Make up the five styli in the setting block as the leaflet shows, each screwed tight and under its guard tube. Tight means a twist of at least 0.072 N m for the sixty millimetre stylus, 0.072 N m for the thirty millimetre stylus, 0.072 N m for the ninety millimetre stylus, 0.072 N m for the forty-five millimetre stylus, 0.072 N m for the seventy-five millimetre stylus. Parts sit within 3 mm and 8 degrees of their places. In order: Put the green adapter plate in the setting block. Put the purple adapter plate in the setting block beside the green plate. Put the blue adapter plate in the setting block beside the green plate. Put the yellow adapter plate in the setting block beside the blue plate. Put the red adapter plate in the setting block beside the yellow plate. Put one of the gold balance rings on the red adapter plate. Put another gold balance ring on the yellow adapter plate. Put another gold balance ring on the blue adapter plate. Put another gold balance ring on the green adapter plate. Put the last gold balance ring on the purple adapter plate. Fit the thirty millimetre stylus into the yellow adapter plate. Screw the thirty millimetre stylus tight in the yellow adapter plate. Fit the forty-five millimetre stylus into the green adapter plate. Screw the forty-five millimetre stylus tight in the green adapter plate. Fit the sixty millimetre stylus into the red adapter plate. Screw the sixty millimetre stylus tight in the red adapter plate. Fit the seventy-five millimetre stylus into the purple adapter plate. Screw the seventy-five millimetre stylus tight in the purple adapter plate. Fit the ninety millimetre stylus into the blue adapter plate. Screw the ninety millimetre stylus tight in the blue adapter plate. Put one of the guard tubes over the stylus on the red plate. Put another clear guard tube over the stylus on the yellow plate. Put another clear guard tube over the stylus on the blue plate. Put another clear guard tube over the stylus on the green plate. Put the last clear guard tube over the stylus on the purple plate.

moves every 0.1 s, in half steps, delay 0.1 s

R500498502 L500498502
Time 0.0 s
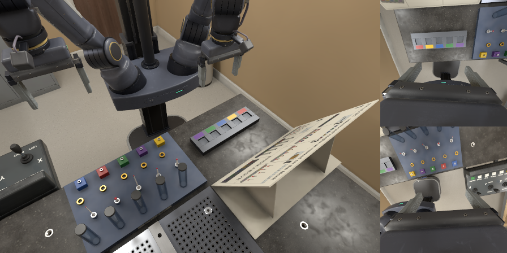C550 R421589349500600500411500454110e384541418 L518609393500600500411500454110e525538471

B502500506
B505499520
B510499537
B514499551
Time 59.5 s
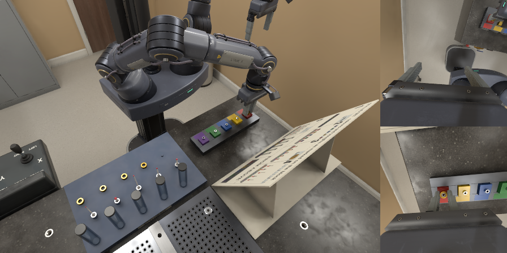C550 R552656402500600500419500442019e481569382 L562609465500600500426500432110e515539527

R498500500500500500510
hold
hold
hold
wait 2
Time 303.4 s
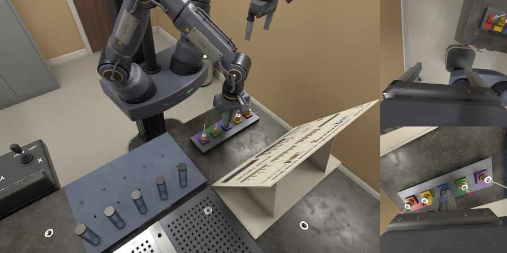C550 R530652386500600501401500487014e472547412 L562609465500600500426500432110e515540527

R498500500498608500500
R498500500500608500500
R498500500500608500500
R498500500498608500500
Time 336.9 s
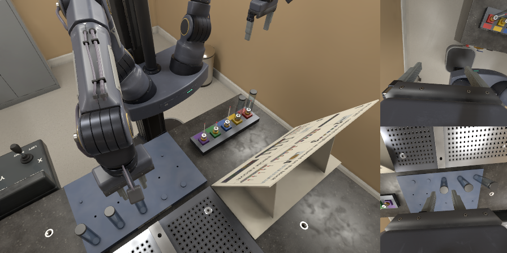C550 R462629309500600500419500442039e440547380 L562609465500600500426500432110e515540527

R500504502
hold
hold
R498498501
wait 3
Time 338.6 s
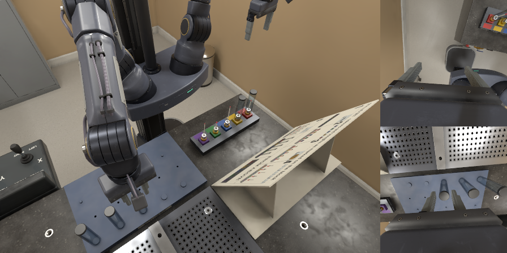C550 R462638309500600500419500442039e442549378 L562609465500600500426500432110e515540527

hold
hold
R500498502500500500461
hold
hold
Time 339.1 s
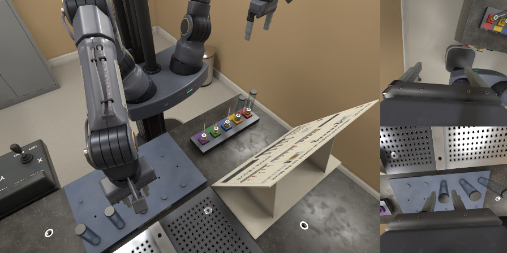C550 R462639309500600500419500442033e442549378 L562609465500600500426500432110e515540527

hold
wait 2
R500496502
R499478504
R504458509
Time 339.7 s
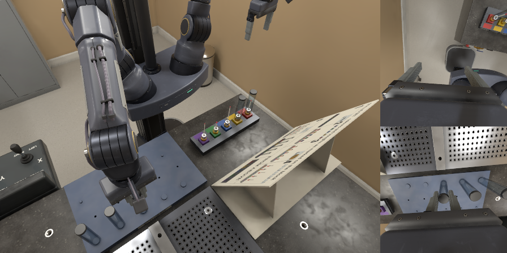C550 R462638309500600500419500442025e442549378 L562609465500600500426500432110e515540527

R523448531
R545448552
R557454570500500500500
R565460578
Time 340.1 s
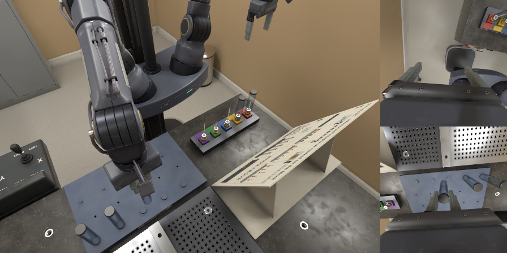C550 R469628317500600500419500442025e440543387 L562609465500600500426500432110e515540527

R565466580
R565470580
R565470580
R565470578
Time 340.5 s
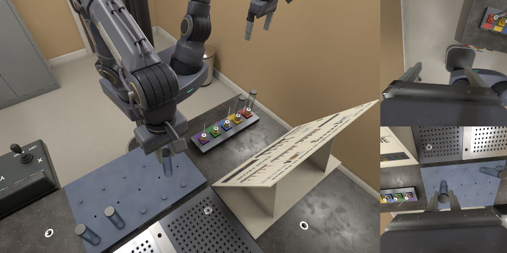C550 R484621334500600500419500442025e439539395 L562609465500600500426500432110e515540527

R569470581
R567470580
R567470580e519494531
R565470578
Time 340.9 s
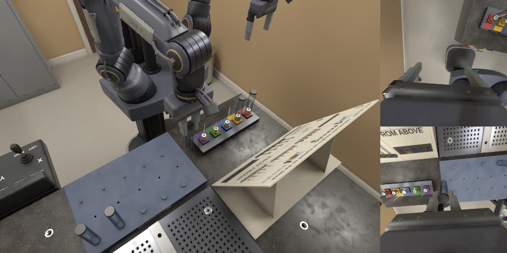C550 R499614351500600500419500442025e442537402 L562609465500600500426500432110e515540527

R567470580
R567470580
R565470578
R563472577
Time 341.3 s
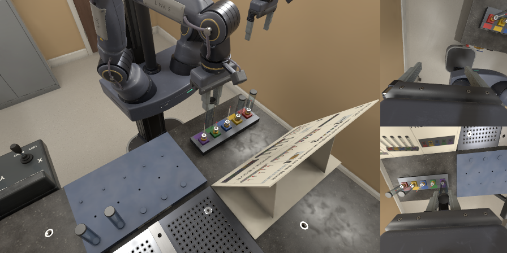C550 R514608368500600500419499442025e448537407 L562609465500600500426500432110e515540527

R563478577
R558486572
R541500551
R522514528
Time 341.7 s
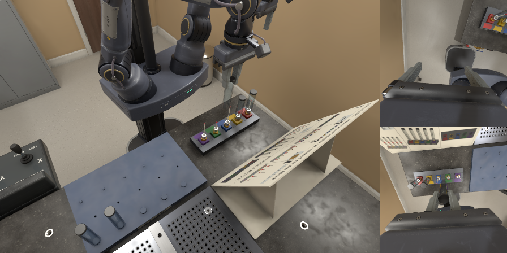C550 R528604384499600500419499442025e456538412 L562609465500600500426500432110e515540527

R508512510
R501506504
R498502501
hold
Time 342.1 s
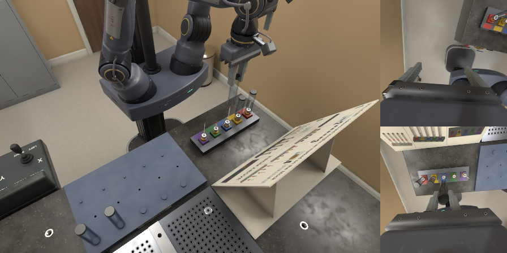C550 R530606386500600500419500442025e457539413 L562609465500600500426500432110e515540527

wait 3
R496498499
hold
hold
R496500499
hold
hold
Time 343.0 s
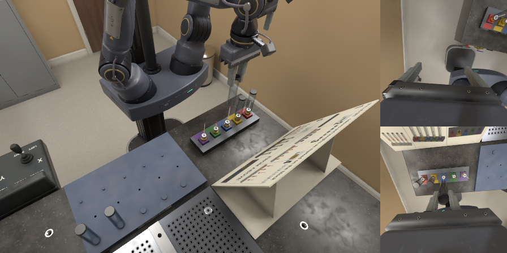C550 R530607386500600500419500442025e457539412 L562609465500600500426500432110e515540527

R498516500
R498538500
R498558501
R498570501
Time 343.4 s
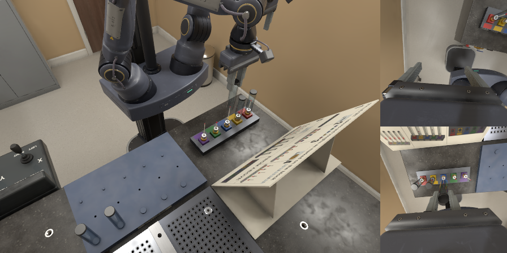C550 R530614386500600500419500442025e458539412 L562609465500600500426500432110e515540527

R498576501e520506503
R498570501e522508503
R498552501
R496536499
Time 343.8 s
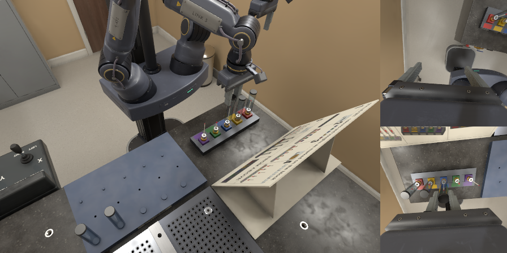C550 R530629386500600500419500442025e462541412 L562609465500600500426500432110e515540527

R498522500
R498516500
R496514501
R498512501
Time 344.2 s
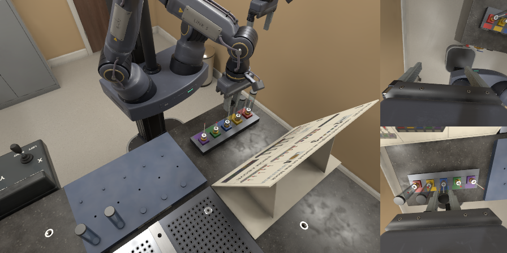C550 R530634386500600500419500442025e464542412 L562609465500600500426500432110e515540527

R498508500
hold
hold
R498502500498500500510
hold
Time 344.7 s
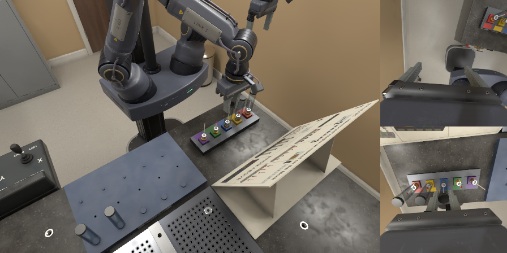C550 R530635386500600500419500442025e464542411 L562609465500600500426500432110e515539527

hold
hold
hold
hold
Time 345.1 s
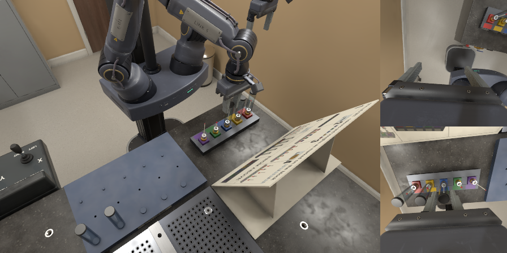C550 R530635386500600500419500442035e464542412 L562609465500600500426500432110e515540527

R496486501
R496466501
R495440497500500500504
R490416491
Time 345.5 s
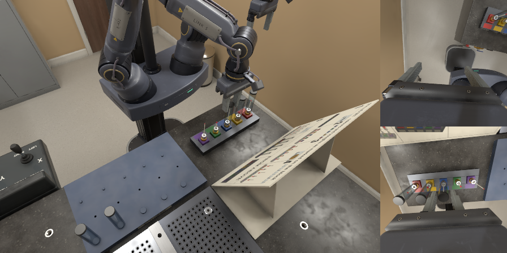C550 R530630386500600500419500442035e461541412 L562609465500600500426500432110e515540527

R475412475
R454428454
R438454435
R428480424
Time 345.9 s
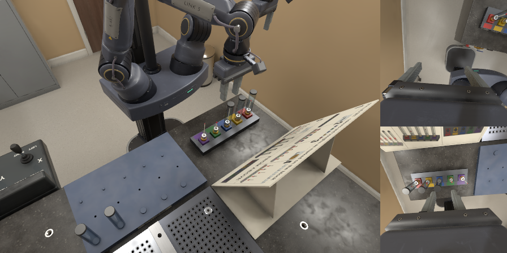C550 R523614379500600499419500442039e452538409 L562609465500600500426500432110e515539527

R423500421
R425508422
R423510421
R423510421500500500500
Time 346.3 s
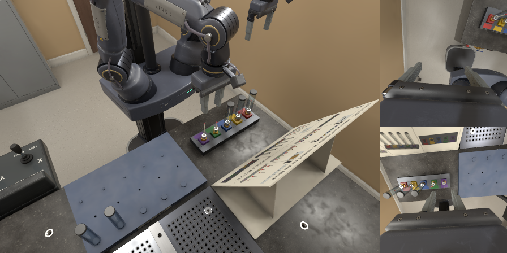C550 R507614362500600500419500442039e443537403 L562609465500600500426500432110e515539527

R423512421
R425512420e484504480
R425512420e491506479
R425510422e492508475
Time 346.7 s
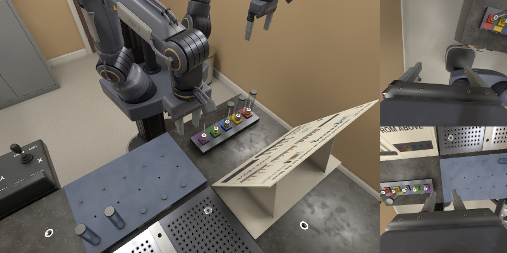C550 R491617344500600500419500442039e438538398 L562609465500600500426500432110e515540527

R425510422
R425512422
R427512422
R426510424
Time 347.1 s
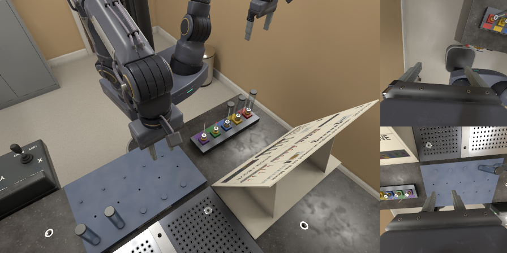C550 R474619327500600500419500442039e437540391 L562609465500600500426500432110e515540527

R426512424
R427514422
R426516424
R431520429
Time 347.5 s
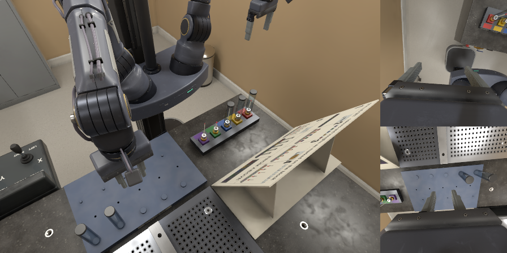C550 R458622309500600500419500442039e437546381 L562609465500600500426500432110e515540527

R446524443
R467528467
R483524485
R495510497
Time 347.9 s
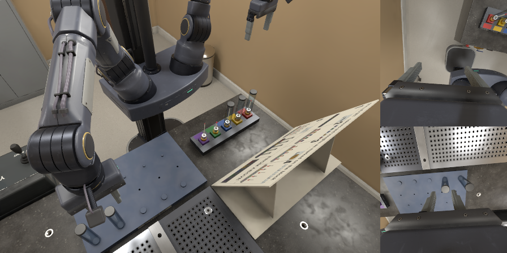C550 R448628299500600500419500442039e437551374 L562609465500600500426500432110e515540527

R498502500
R500500502
hold
hold
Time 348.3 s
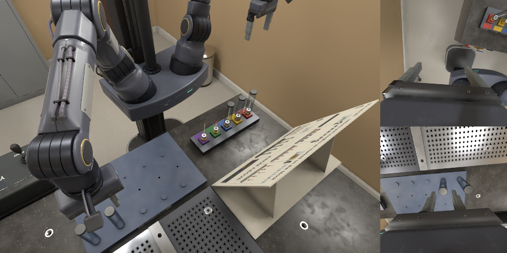C550 R448629298500600500419500442039e437551374 L562609465500600500426500432110e515540527

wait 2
R501498502
hold
R501498504
hold
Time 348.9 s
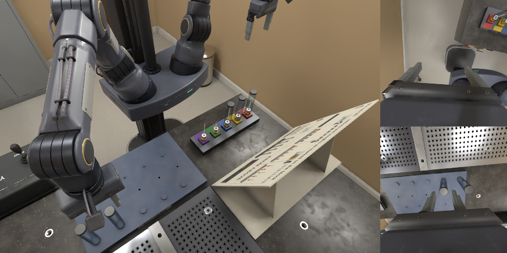C550 R448629299500600500419500442039e437551374 L562609465500600500426500432110e515540527

hold
hold
R500520502
R500540502
R500544502
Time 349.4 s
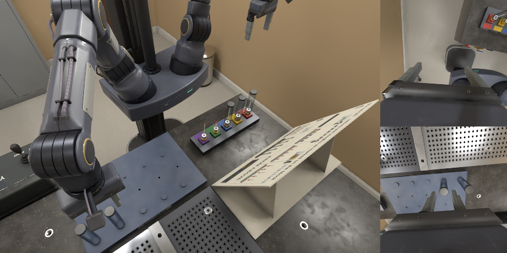C550 R448632299500600500419500442039e438552373 L562609465500600500426500432110e515540527

R500536502
R498518501
hold
hold
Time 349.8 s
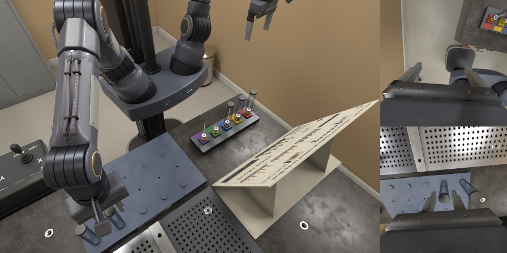C550 R448639299500600500419500442039e438553372 L562609465500600500426500432110e515540527

R500498502500500500461
hold
hold
hold
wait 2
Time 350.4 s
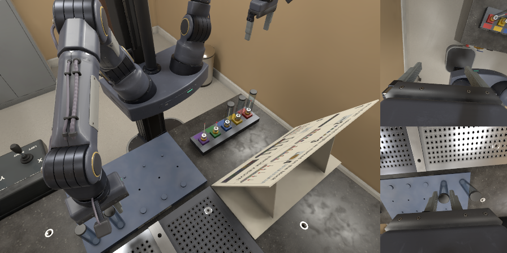C550 R448639299500600500419500442025e438553372 L562609465500600500426500432110e515540527

R500496502
R500480502
R504460507
R522450528e505476530
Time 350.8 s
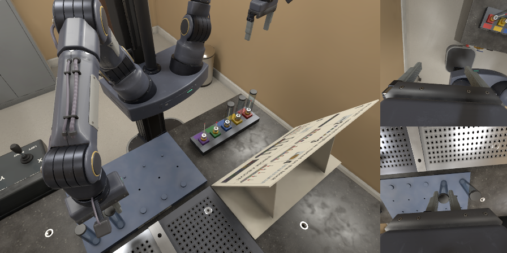C550 R448636299500600500419500442025e438552373 L562609465500600500426500432110e515540527

R543450552
R557458568
R562466573
R565470578
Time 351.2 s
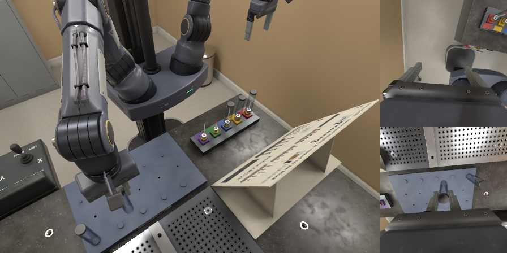C550 R458627310500600500419500442025e438544384 L562609465500600500426500432110e515539527

R563474577
R567474578
R566474576
R567474578
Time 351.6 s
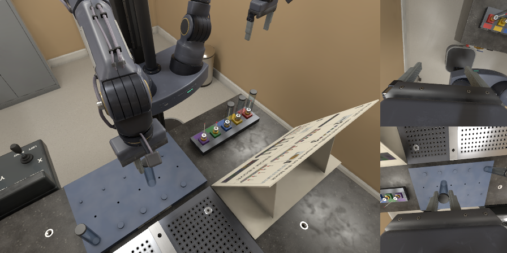C550 R473621327500600500419500442025e436539394 L562609465500600500426500432110e515539527

R565474578
R563474577
R564476576
R567474578
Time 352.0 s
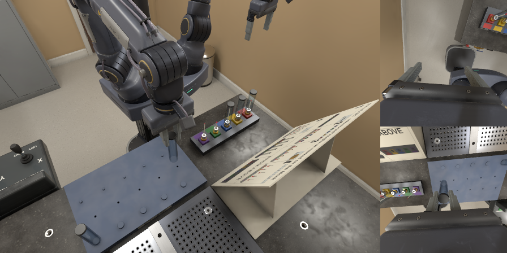C550 R488616343500600500419500442025e436537400 L562609465500600500426500432110e515539527

R564476576e518494527
R565474578
R565476578
R565480578
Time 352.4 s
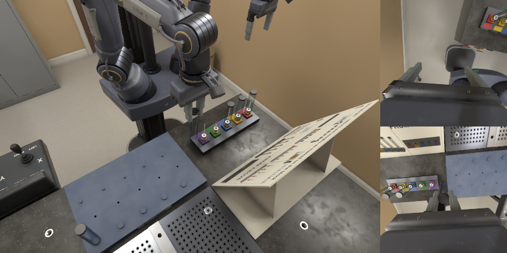C550 R503610360500600500419500442025e441536405 L562609465500600500426500432110e515539527

R564490576
R557512568
R546532555
R526538535
